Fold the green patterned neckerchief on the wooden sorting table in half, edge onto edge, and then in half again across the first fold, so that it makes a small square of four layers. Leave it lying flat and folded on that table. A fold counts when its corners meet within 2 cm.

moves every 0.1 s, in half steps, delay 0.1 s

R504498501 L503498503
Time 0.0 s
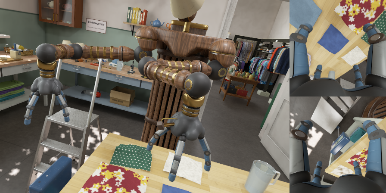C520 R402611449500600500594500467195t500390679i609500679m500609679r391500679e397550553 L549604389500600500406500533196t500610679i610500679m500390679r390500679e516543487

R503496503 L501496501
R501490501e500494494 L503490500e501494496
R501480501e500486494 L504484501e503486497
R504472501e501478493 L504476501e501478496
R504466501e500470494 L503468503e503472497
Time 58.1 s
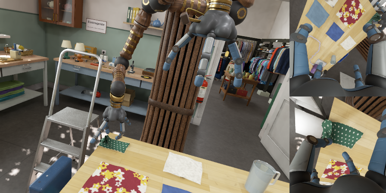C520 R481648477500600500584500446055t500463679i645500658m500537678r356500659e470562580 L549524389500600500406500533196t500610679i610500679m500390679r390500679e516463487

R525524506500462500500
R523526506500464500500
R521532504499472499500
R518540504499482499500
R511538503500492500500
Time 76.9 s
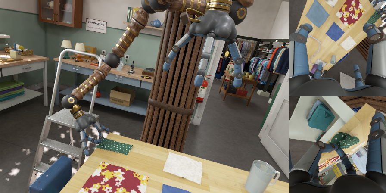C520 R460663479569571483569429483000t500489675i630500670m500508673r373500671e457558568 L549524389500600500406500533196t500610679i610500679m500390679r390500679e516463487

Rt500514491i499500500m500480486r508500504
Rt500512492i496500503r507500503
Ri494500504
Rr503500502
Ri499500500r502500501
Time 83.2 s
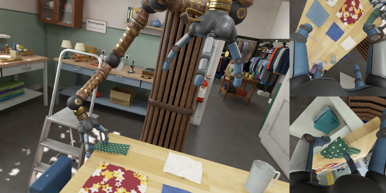C520 R462670479558581487581442499070t500455679i646500658m500545679r354500657e458558570 L549524389500600500406500533196t500610679i610500679m500390679r390500679e516463487

hold
R497500497500498494500
R494502491499498490500
R494504486499496484500
R497504483499496482500
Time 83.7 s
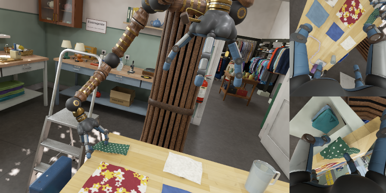C520 R461670477562577487578437500070t500455679i646500658m500545679r354500657e455557562 L549524389500600500406500533196t500610679i610500679m500390679r390500679e516463487

R510500485499498487500
R521498490499498496500
R524498499
R521496502500500500500
R514496503
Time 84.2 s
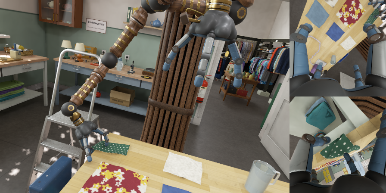C520 R465671474569572488572431503070t500455679i646500658m500545679r354500657e455557557 L549524388500600500406500533196t500610679i610500679m500390679r390500679e515463487

R507498501
hold
hold
R501496501501500501500t500502500m500499500
R500492503t500505500m500495500
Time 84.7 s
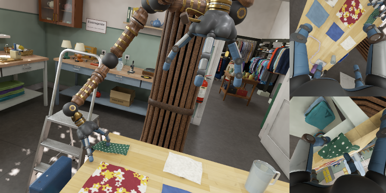C520 R465671474569572488572431502070t500455679i646500658m500545679r354500657e455557557 L549524388500600500406500533196t500610679i610500679m500390679r390500679e516463487

R497490503503500503500t500505500
R499490501503500503500t500505500m500495500
R499490501501500504500t500505500m500495500
R497492500501502504500t500505500m500495500
R497492500503502503500t500505500m500495500
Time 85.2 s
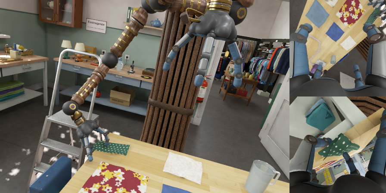C520 R464669474567574490574433501056t500462679i646500658m500538679r354500657e455557559 L549524389500600500406500533196t500610679i610500679m500390679r390500679e516463487

R499492501503500503500t500505500m500495500
R499492501503500503500t500505500m500495500
R499492501503500503500t500505500m500495500
R499492501503500503500t500505500m500495500
R499492501503500503500t500505500m500495500
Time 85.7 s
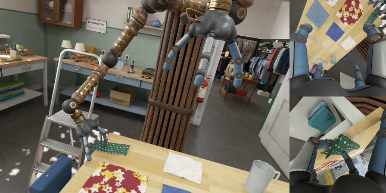C520 R463667474565576491576435498041t500470679i646500658m500531679r354500657e453556560 L549524389500600500406500533196t500610679i610500679m500390679r390500679e516463487

R499492501503500503500t500505500m500495500
R500492500t500505500m500495500
R500492500503500503500t500505500m500495500
R499492501503500503500t500505500m500495500
R497492503503500503500t500505500m500495500
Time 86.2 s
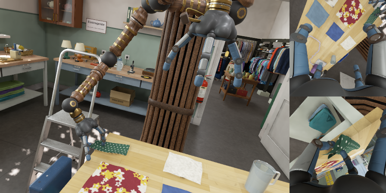C520 R462666474563578493577437497027t500478679i646500658m500524679r354500657e452555560 L549524389500600500406500533196t500610679i610500679m500390679r390500679e516463487

R497492503503500503500t500505500m500494500
R499494501503500503500t500505500m500494500
R499494501t500506500m500494500
R499496501503500503500t500506500m500494500
R497496503t500506499m500494499
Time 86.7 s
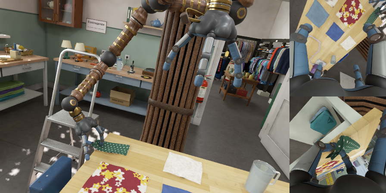C520 R460665474561579495579439495011t500486679i646500658m500516680r354500657e451555560 L549524389500600500406500533196t500610679i610500679m500390679r390500679e516463487

Rt500506499m500493499
Rt500505500m500494500
Rt500505500m500494500
R503498503500500503500t500507500m500492501
Rt500508499m500495497
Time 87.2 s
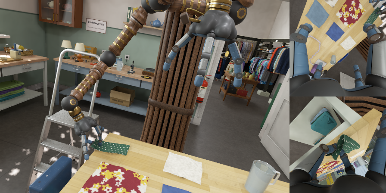C520 R460665474561579496579439495002t500490681i646500658m500511681r354500657e451555561 L549524389500600500406500533196t500610679i610500679m500390679r390500679e516463487

R504500501t500512494i497500502m500485492r503500503
Rt500513493i495500504m500484493r506500505
Ri494500505m500482493
Rt500512493m500482492
R504502501500500500500t500514492i495500504m500482491r505500504
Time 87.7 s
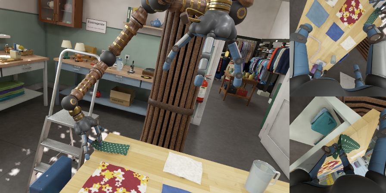C520 R460664474560580496580440495000t500490683i640500662m500510683r359500662e451555561 L549524389500600500406500533196t500610679i610500679m500390679r390500679e516463487

Rt500516491i495500504m500481490r506500504
Rt500517491i494500504m500480489r507500505
R503502500500500503500t500518490i495500504m500479488e506504494
R504492501500500508500i496500503m500477488r504500503
R508480503500500514500t500519489i496500502m500476486
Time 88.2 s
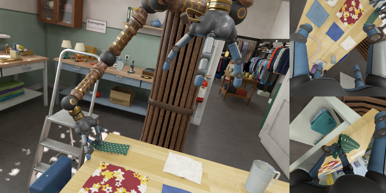C520 R460664474560580496580440494000t500490682i633500667m500509683r367500667e452555562 L549524389500600500406500533196t500610679i610500679m500390679r390500679e516463487

R518468502503500523500t500520489i497500502m500475486r504500502
R527460502503500531500t500521488i497500502m500474485r503500502
R534458500503498534500t500522488i497500502m500473484r503500502
R540462500503498534500t500522487i496500502m500472483r503500502
R544470499503500537500t500523487m500471482r503500502
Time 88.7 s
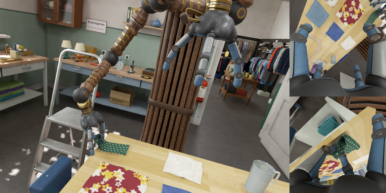C520 R465655474538592498592462494000t500490682i628500671m500508683r371500670e454556574 L549524389500600500406500533196t500610679i610500679m500390679r390500679e516463487

R547476499503500537500t500524486i497500502m500469481r503500502
R550480499503500534500t500525485i497500502m500468479r503500502
R550484499503500534500i497500502m500467478r504500502
R551488500504498535500t500526484i497500502m500465477
R551492500503498537500t500527483i497500501m500464476r503500501
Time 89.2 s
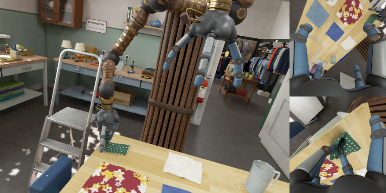C520 R476650473505600500600495493000t500491682i624500673m500509683r376500673e456557574 L549524389500600500406500533196t500610679i610500679m500390679r390500679e516463487

R551496500503500537500i497500501m500463475r503500501e547526471
R550500499503500537500t500528482i497500501m500462474r503500502e569534474
R551502500503500537500t500529482i497500501m500461473r503500502e582536472
R549506502503500537500t500529481i497500502m500460472r503500502e588532472
R547512502503500537500i497500502r503500501e592530471
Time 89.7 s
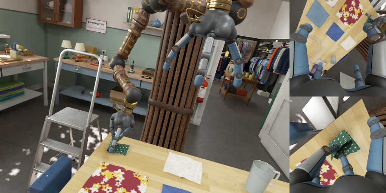C520 R488650473472596501596528493000t500491682i619500675m500509683r381500676e473565567 L549524389500600500406500533196t500610679i610500679m500390679r390500679e515463487

R545516500503500537500i497500501r503500501e594526469
R540520500504500535500e592522471
R533522502504500533500e586516474
R524518502503500525500e567510479
R517514503503500517500
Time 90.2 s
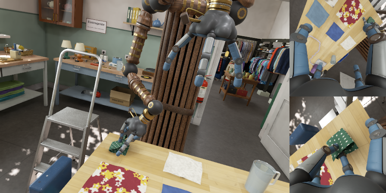C520 R497654473443582504582557494000t500492682i616500677m500509683r384500677e494570561 L549524389500600500406500533196t500610679i610500679m500390679r390500679e515463487

R511514503501500513500t500523486i499500501m500467479r502500501
R510514501500500511500t500517491i498500501m500476487r503500501
R507512501501498510500t500516491m500477487r502500501
R507510501501498507500i499500500
R504506501500500506500i501500500r499500500
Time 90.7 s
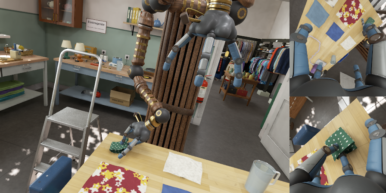C520 R498658473434575504575566495000t500492682i614500677m500510684r386500678e502570558 L549524389500600500406500533196t500610679i610500679m500390679r390500679e515463487

hold
hold
hold
hold
hold
R501500501
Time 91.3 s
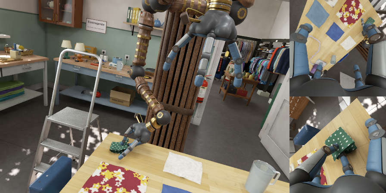C520 R499658473433574504574567495000t500492682i615500677m500510684r385500678e502570558 L549524389500600500406500533196t500610679i610500679m500390679r390500679e515463487

R499500501
hold
hold
hold
R501498496500506500500
R500498492500510500500
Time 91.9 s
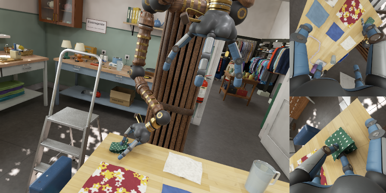C520 R498658473433574505574567495000t500492682i615500677m500510684r385500678e504570557 L549524389500600500406500533196t500610679i610500679m500390679r390500679e515463487

R499498490500512500500
R500500492500510500500
R499500496500506500500
R503498500
hold
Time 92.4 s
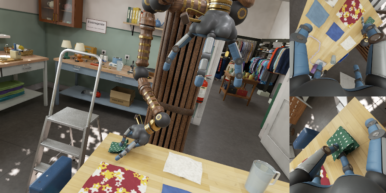C520 R497659470434575511574567489000t500492682i615500677m500510684r385500678e509570554 L549524388500600500406500533196t500610679i610500679m500390679r390500679e515463487

hold
hold
R501498501
Rt500513492i504500498m500480489r496500498
R500496500t500503496i516500491m500492494r484500491
R499494501t500493498i522500487m500507498r478500487
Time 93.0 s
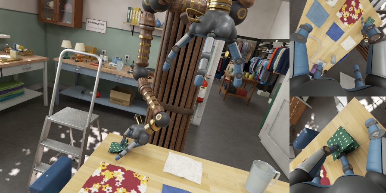C520 R497658470434575510574567489000t500491682i617500676m500510683r383500677e509570555 L549524389500600500406500533196t500610679i610500679m500390679r390500679e515463487

R497494503t500488500i525500484m500509497
R497496503t500490499i518500487m500509496r484500489
R497496503t500496499m500506498r488500491
R499494501m500502499
R501494501i502500498
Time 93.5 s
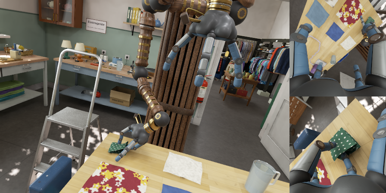C520 R496657471434575510574567489017t500481679i644500659m500518678r356500659e507570555 L549524389500600500406500533196t500610679i610500679m500390679r390500679e515463487

R521496502
R541496499499502499500
R548490497494510494500
R540484497492518489500i503500497
R521476499489522483500
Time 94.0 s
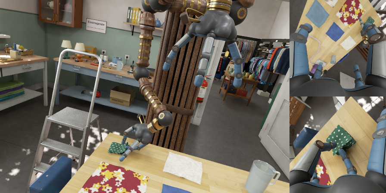C520 R504656470437577512575564483017t500482679i644500660m500518678r355500658e510570554 L549524389500600500406500533196t500610679i610500679m500390679r390500679e515463487

R506468500487524482500
R496466501486526480500
R493470501487528479500
R490474499487528479500
R489478497487526482500
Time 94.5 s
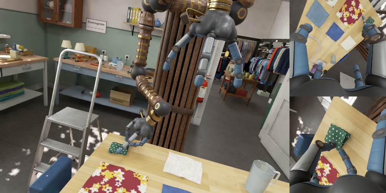C520 R505649470456588514578546458017t500482679i644500660m500518678r355500658e502570558 L549524389500600500406500533196t500610679i610500679m500390679r390500679e515463487

R484482496487526482500
R480484491487526479500
R475486489487526479500e476498510
R472490489486526480500
R469494486486526480500
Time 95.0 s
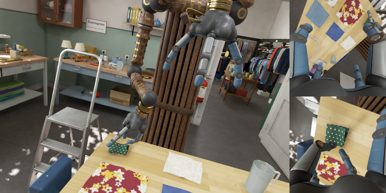C520 R500645467477597512571525434017t500482679i644500660m500518678r355500658e495570562 L549524389500600500406500533196t500610679i610500679m500390679r390500679e515463487

R466496486486526480500
R466496486486526480500
R469496488487526482500
R477498491489520486500
R484498493490514490500
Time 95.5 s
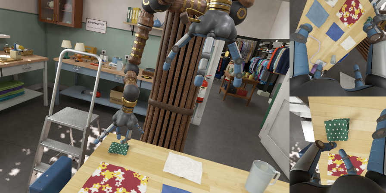C520 R492644463496600503555504417017t500482679i644500660m500518678r355500658e492569566 L549524389500600500406500533196t500610679i610500679m500390679r390500679e515463487

hold
R499498501499502499500
hold
hold
hold
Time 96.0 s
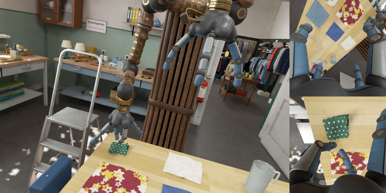C520 R490644462500600500551500414017t500482679i644500660m500518678r355500658e491569567 L549524389500600500406500533196t500610679i610500679m500390679r390500679e515463487

hold
R504498501
R506498500
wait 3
Rt500492499i504500496m500506500r496500496
Ri495500504r508500507
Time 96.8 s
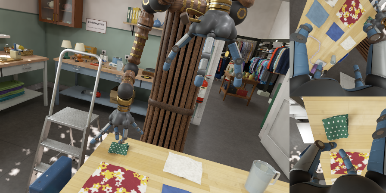C520 R490644462500600500551500414019t500481679i644500660m500519678r354500658e491569566 L549524389500600500406500533196t500610679i610500679m500390679r390500679e515463487

Rt500492499i491500507r511500509
Rt500492499i489500509m500506500r511500509
Rt500491499i488500508m500506500r512500509
Rt500490500i488500508m500506500r512500508
Rt500487501i487500507m500506499r512500508
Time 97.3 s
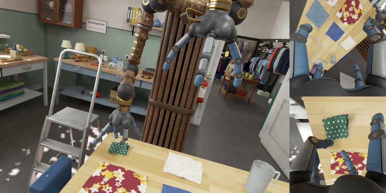C520 R490644462500600500551500414042t500466677i626500673m500528678r370500670e491569566 L549524389500600500406500533196t500610679i610500679m500390679r390500679e515463487

Rt500486502i487500507m500506500r513500507
Rt500488501i487500506m500506499r513500507
Ri487500506m500507500r513500506
Rt500497500i486500505m500507500r513500506
Ri486500505m500508501r514500505
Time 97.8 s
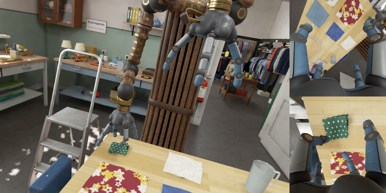C520 R490644462500600500551500414067t500451679i606500682m500537677r389500681e491569566 L549524389500600500406500533196t500610679i610500679m500390679r390500679e515463487

R503500503i486500504m500509501r514500505
R503504509500498500500i486500504m500509501r514500504
R504506513500496500500i488500503m500508501r514500504
R503510517500494500500i491500502r512500503
R504514521500492500500r509500502
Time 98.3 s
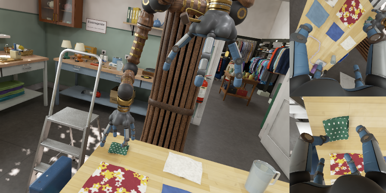C520 R490646464500600500554500416079t500450679i587500688m500549679r410500687e489569568 L549524389500600500406500533196t500610679i610500679m500390679r390500679e515463487

R503518523500492500500i496500500
R504516521500492500500i497500500r504500500
R506516523500492500500i497500500
R504516521500492500500i496500500r503500500
R503516523500492500500r504500500
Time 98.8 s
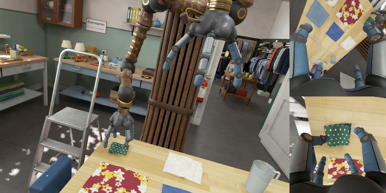C520 R491651470500600500560500420080t500450679i582500688m500550679r417500688e484567573 L549524389500600500406500533196t500610679i610500679m500390679r390500679e515463487

R504516521500492500500i496500500r504500500
R504512518500492500500i496500500r504500500
R503510514500494500500r504500500
Ri497500499r504500500
R503500503i497500499r504500500
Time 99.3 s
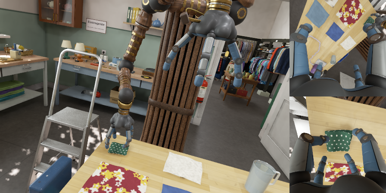C520 R491654473500600500565500424080t500450679i576500688m500550679r423500688e481566576 L549524389500600500406500533196t500610679i610500679m500390679r390500679e516463487

Ri497500499r503500499
Ri495500499r503500499
Ri505500498r495500498
Ri495500499r505500499
Ri493500499r506500499
Ri490500500r509500500
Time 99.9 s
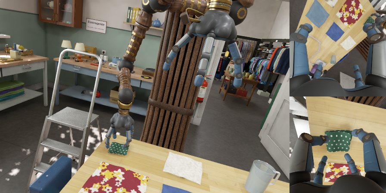C520 R491654474500600500565500424080t500450679i570500686m500550679r428500686e481566576 L549524389500600500406500533196t500610679i610500679m500390679r390500679e516463487

Ri492500499r507500499
Ri494500499r506500499
hold
Ri496500499r504500499
Ri496500498r504500499
Rr504500499
Ri497500498r504500498
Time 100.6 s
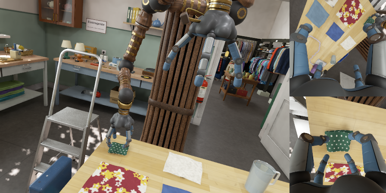C520 R491654474500600500565500424080t500450679i557500683m500550679r440500684e481566576 L549524389500600500406500533196t500610679i610500679m500390679r390500679e516463487

Ri496500498r504500498
Ri496500498r504500498
Ri496500498r504500498
Ri496500498r504500498
Ri496500498r504500498
Rr504500498
hold
Rr502500499
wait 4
R503510500e499500493
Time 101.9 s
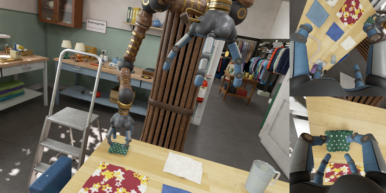C520 R491654474500600500565500424080t500450679i550500679m500550679r450500679e481566576 L549524389500600500406500533196t500610679i610500679m500390679r390500679e516463487

R503522500
R503530503
R504532501
R504530501
R501524501
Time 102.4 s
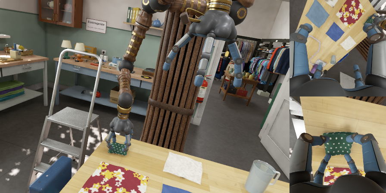C520 R491662473500600500565500424080t500450679i550500679m500550679r450500679e482567574 L549524389500600500406500533196t500610679i610500679m500390679r390500679e516463487

R500514503
hold
hold
hold
R501494501
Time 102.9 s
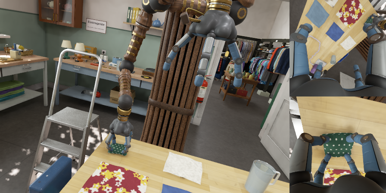C520 R491663473499600499565500424079t500450679i550500679m500550679r451500678e482567574 L549524389500600500406500533196t500610679i610500679m500390679r390500679e516463487

R503482503
R501466501
R501448501
R501430496e493498501
R501416490e497500494
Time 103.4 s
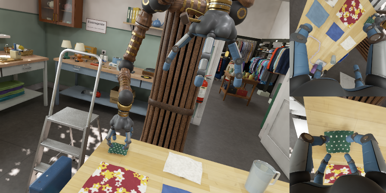C520 R491653473500600500565500424080t500450679i550500679m500550679r450500679e480566576 L549524389500600500406500533196t500610679i610500679m500390679r390500679e515463487

R497410480e511504483
R495412472e526508472
R495420469e534512463
R496432470e536512462
R499450476
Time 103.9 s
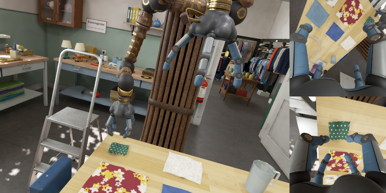C520 R489631466500600500565500424080t500450679i550500679m500550679r450500679e485568570 L549524388500600500406500533196t500610679i610500679m500390679r390500679e516463487

R500468486
R500484494
hold
hold
hold
